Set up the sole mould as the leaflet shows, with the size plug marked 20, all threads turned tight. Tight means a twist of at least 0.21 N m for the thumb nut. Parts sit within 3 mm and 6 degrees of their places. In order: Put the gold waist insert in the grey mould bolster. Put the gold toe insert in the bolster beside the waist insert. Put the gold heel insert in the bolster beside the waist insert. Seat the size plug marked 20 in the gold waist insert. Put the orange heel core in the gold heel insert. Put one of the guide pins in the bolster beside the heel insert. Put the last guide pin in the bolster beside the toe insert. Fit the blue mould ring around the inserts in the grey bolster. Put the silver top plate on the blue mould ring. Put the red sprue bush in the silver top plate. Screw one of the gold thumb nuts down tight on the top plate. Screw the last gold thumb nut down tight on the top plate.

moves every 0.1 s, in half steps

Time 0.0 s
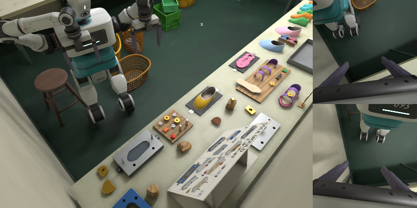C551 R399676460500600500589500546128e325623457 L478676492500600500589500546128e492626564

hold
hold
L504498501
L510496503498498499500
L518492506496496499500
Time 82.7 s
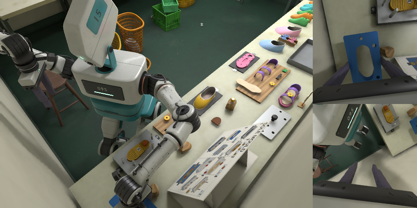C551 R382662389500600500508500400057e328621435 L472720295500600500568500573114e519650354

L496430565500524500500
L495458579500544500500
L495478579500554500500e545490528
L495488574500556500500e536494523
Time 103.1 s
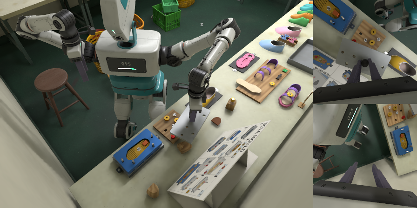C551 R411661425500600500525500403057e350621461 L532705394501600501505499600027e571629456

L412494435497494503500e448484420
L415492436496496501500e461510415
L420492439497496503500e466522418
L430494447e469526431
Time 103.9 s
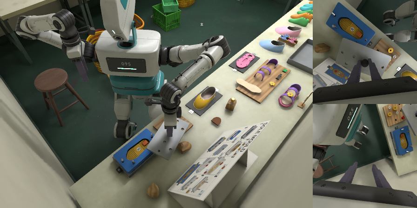C551 R410661425500600500525500403057e350621461 L505705374500600500500500600027e555632429

hold
hold
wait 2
B500500499
B500500490
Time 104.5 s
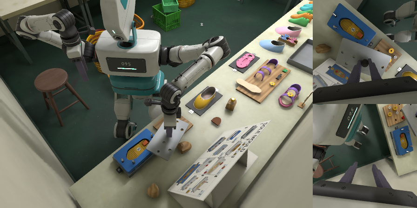C551 R410661425500600500525500403057e350621461 L505705373500600500500500600027e555632429

B500500473
L496494501 B500500456
R497500503 B500500444
B500500440
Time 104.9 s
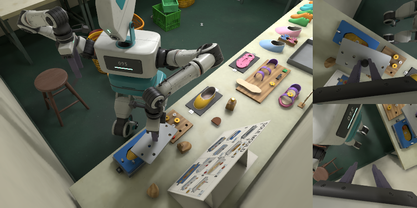C551 R401661432500600500511500401057e347621473 L486705368500600500515500599027e547632418

L498494501 B500500442
B500500451
R500500500 B500500465
B500500483
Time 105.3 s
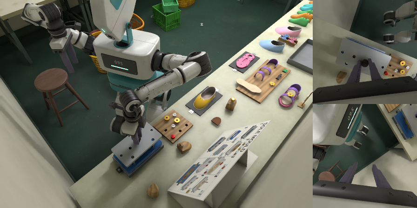C551 R393661440500600500498500400057e344621490 L469704365500600500528500596027e533632405

R502500499 L504496500
hold
hold
hold
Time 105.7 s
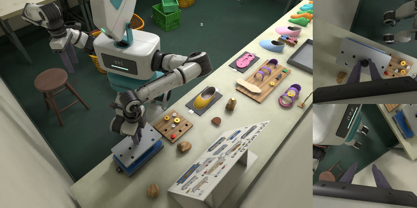C551 R393661440500600500498500400057e344621491 L470705365500600500528500596027e533632404

L498508501e502512492
L497518502e506524485
L498514501
hold
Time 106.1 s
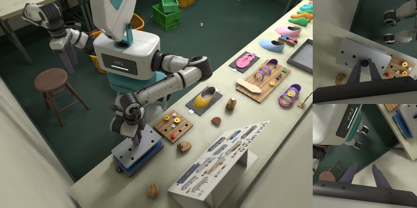C551 R393662440500600500498500400057e344621491 L469708365500600500528500596027e534635402

hold
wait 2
L500496500
L500500500
L500504500
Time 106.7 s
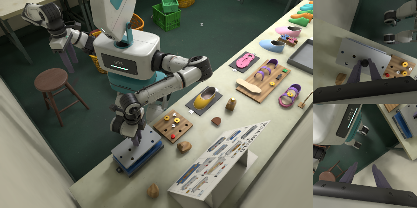C551 R393661440500600500498500400057e344621491 L469708365500600500528500596027e534636402

L500506500
L500506500
L501506502
L501506502
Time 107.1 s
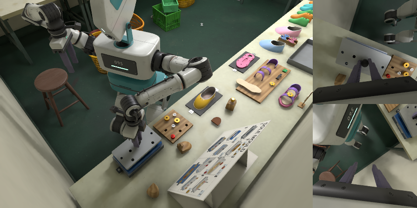C551 R393661440500600500498500400057e344621491 L469711365500600500528500596027e534636402

L498506501
L498506501
L500506500
L500506500
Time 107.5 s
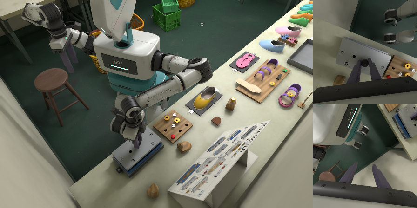C551 R393662440500600500498500400057e344621491 L469713365500600500528500596027e534637401

L500506500
L500506500
L501506502
L501504502
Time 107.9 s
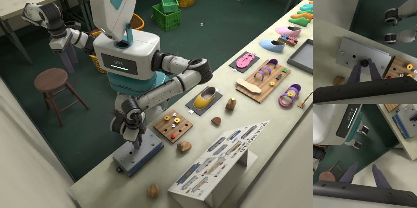C551 R393661440500600500498500400057e344621491 L469716365500600500528500596027e534638401

L500500500
L500500500
L500504500
L500506500
L500496500
hold
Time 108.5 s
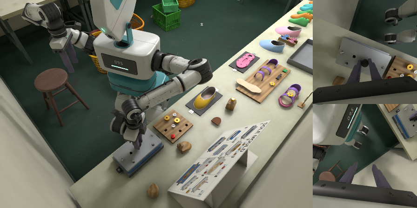C551 R393662440500600500498500400057e344621491 L469716365500600500528500596027e534638401

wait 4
L500500500500500500510
hold
hold
hold
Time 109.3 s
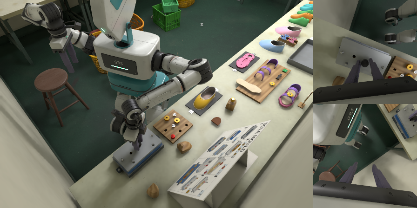C551 R393661440500600500498500400057e344621491 L469716365500600500528500596035e534638401

hold
hold
L501494502
L501478502
L506462499499500498503
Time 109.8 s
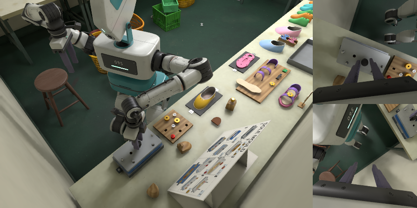C551 R393662440500600500498500400057e344621491 L469713365500600500528500596037e535637401

L529460491
L550466483
L562476479
L562486479
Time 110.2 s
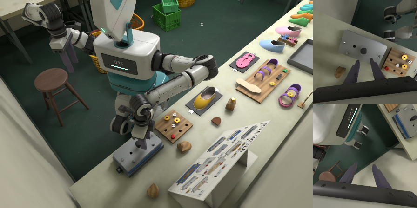C551 R393661440500600500498500400057e344621491 L479707362500600499528501596040e540636405

L554494481
L544496484
L531496490
L518498495
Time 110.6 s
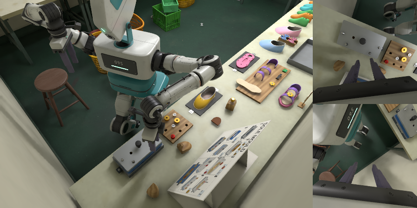C551 R393661440500600500498500400057e344621491 L489705358500600500528500596040e546638407

L508500498
hold
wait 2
B500500503
B500500512
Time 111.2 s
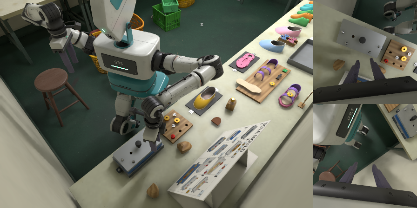C551 R393661440500600500498500400057e344621490 L490705358500600499527500596040e547639407

B500500523
R502500499 L502500499 B500500533
L503500501 B500500542
L503500501 B500500551
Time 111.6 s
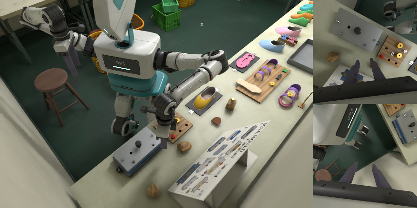C551 R399662434500600500507500400057e346621480 L503705362501600499518500598040e555639417

B500500559
B500500565
R502500499 B500500571
B500500575
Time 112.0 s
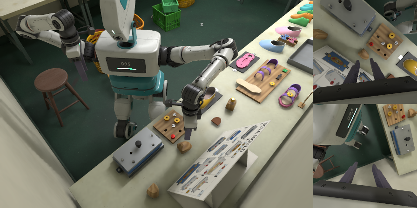C551 R410662425500600500524500403057e351621458 L525705372500600499501501600040e568639438

L502500502 B500500577
B500500578
B500500578
B500500577
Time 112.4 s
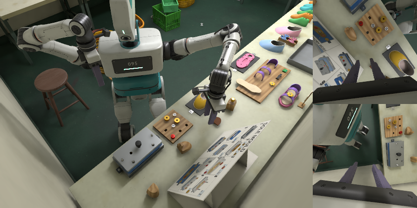C551 R428662416500600500546500411057e363621435 L552705392500600500478501597040e579639466

B500500573
B500500568
B500500563
L498500498 B500500556
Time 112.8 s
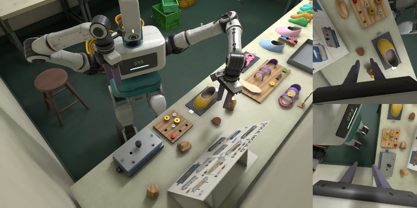C551 R446662412500600500564500424057e378621416 L572705415500600500457501590040e582639493

B500500547
R498500499 B500500538
B500500528
B500500518
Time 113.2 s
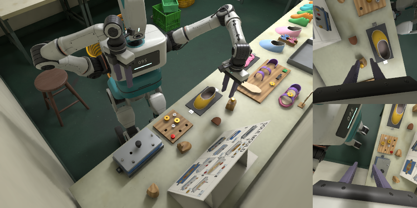C551 R457662412500600500574500433057e388621407 L582705432501600500445501584040e582639508

R498500499 L499500497 B500500508
Le503506497
hold
hold
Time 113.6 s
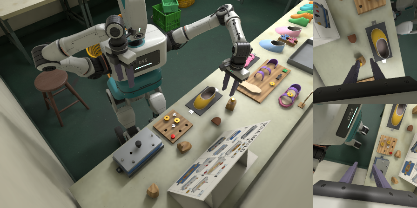C551 R459662412500600500576500435057e389621407 L583705434501600500443501582040e582640509

hold
R516514491500498500472
R535530481
R552548471500492500500
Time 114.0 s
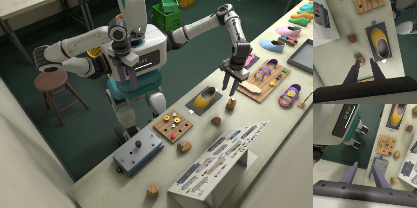C551 R461664410500600500576500435056e392622405 L583705434501600500443501582040e582640509

R566560463500486500500
R577570457501482498500e561518470
R585574454501480498500e569520471
R587576452498480499500e576526471
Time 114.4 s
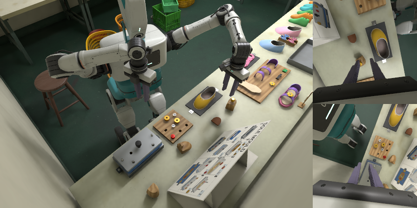C551 R478679401500600501584501446029e405625398 L583705434501600500443501582040e582639509

R588578451498478499500e577534472
R587578452499478497500e578538477
R585578452499478497500
R579582456499478497500
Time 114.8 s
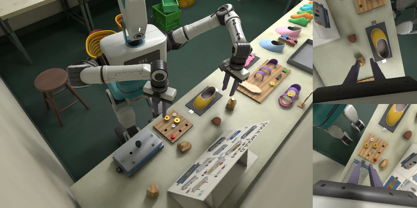C551 R497696390499600500592501460029e423634393 L583705434501600500443501582040e582639509

R572588459499480497500
R553590469498484499500
R535586481498488499500
R519574490e516530491
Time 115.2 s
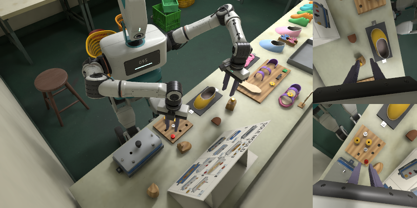C551 R509716384499600500596501472029e435645390 L583705434501600500443501582040e582639509

R506560496e503520493
R501544498e498516493
R500528500e498512495
R500514500e499506497
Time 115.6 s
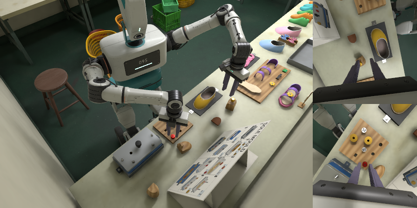C551 R510726384500600500596500472029e436649389 L583705434501600500443500582040e582640509

Re498500499
hold
R500500500
hold
hold
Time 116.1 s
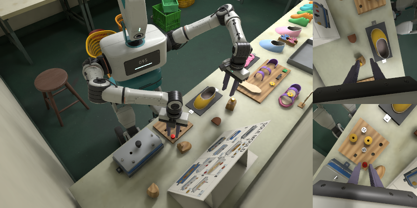C551 R510727383500600500596500472029e436649389 L583705434501600500443500582040e582639509

R500514500
R498526499
R498524499
R499512502
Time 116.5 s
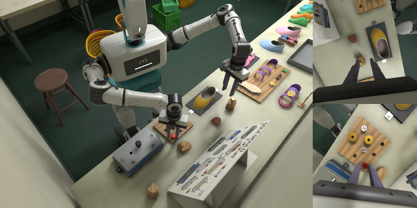C551 R510730383500600500596500472029e436651388 L583705434501600500443500582040e582640509

R499506502
R500502500
hold
R500498500500500500471
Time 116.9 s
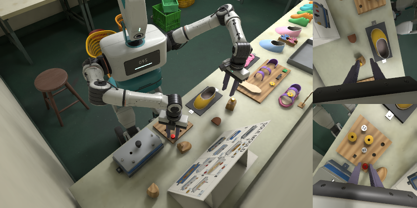C551 R510731383500600500596500472029e436651388 L583705434501600500443500582040e582640509

R500500500
hold
hold
hold
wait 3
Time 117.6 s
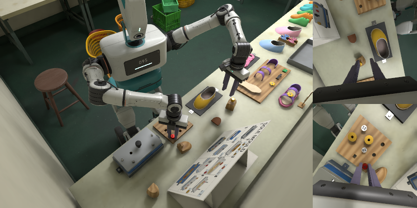C551 R510731383500600500596500472020e436651388 L583705434501600500443500582040e582639509

R500476500
R500448500
R496418499
R486400492
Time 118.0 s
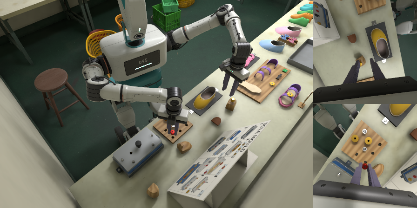C551 R509718383500600500596500472020e435647389 L583705434501600500443500582040e582640509

R457402477
R425422460e432466497
R401454446e412480489
R390482440e403498486
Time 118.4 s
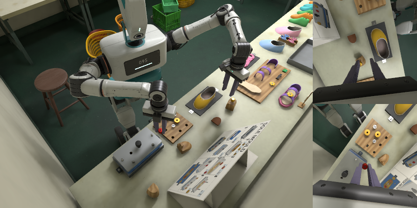C551 R492704374501600500596499472020e421640389 L583705434501600500443500582040e582640509

R387498437e402508487
R388502439e407514492
R397510445e418518496
R410518450e432520499
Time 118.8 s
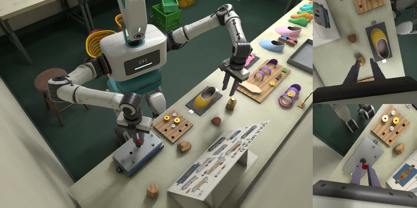C551 R469705361501600500596499472020e400643387 L583705434501600500443500582040e582640509

R435530464e451522498
R459540478e467522496
R481540488e484516496
R495530496
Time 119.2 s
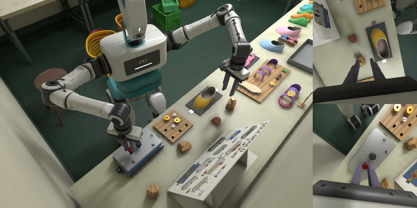C551 R461712356500600500596500472020e392648386 L583705434501600500443501582040e582639509

R500516500
hold
hold
R500502500
hold
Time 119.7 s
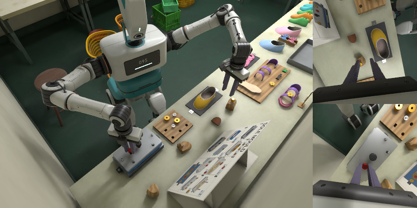C551 R461715356500600500596500472020e391649386 L583705434501600500443500582040e582640509

R500500500
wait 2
R500502500
R500506500
R500508500
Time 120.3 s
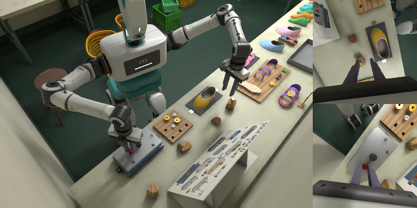C551 R461716356500600500596500472020e391649386 L583705434501600500443500582040e582640509

R500510500
R500512500
R500512500
R500510500
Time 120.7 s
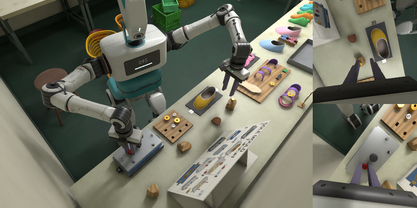C551 R461718356500600500596500472020e391650385 L583705434501600500443500582040e582640509

R500508500
R500506500
R500504500
R500504500
R500508500
hold
R500500500
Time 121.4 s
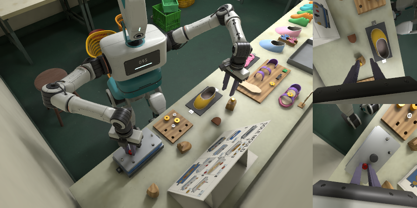C551 R461719356500600500596500472020e391651385 L583705434501600500443501582040e582639509

hold
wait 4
R500500500500500500510
hold
hold
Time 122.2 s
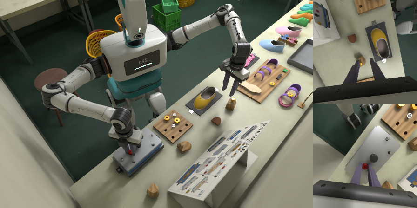C551 R461719356500600500596500472020e391651385 L583705434501600500443500582040e582640509

hold
hold
hold
R500496500
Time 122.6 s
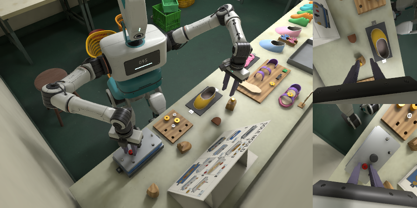C551 R461719356500600500596500472030e391651385 L583705434501600500443500582040e582640509

R500478500
R501456503500500500507
R511438515
R524432531502496501500
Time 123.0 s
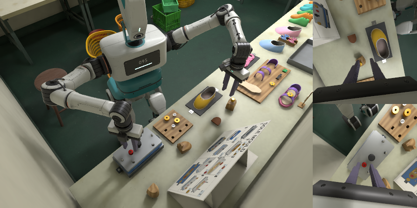C551 R462710358500600500596500472037e392648386 L583705434501600500443500582040e582640509

R546452559500484500500
R564478583500472500500e541474505
R573494593500460500500e550476504
R574498596500454500500e557482503
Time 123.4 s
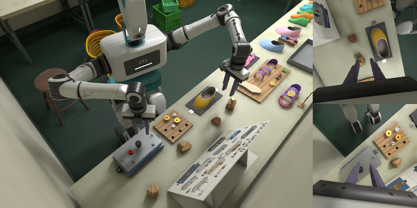C551 R476703376500600499600500496037e401642387 L583705434501600500443500582040e582640509

R574502596502452501500e563488503
R573502593503452499500e569490505
R573500595503452499500e572490509
R573502595501454498500e577492513
